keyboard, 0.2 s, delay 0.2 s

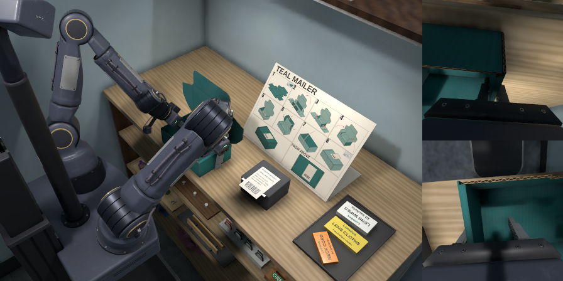R -7 1029 936, -11 99 -7, -64 -2 77, 69. L -117 999 1089, 45 82 36, -64 1 77, 13. Base. Camera 1043, 0 71 71, 100 1 0

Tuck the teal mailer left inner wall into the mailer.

L> x6
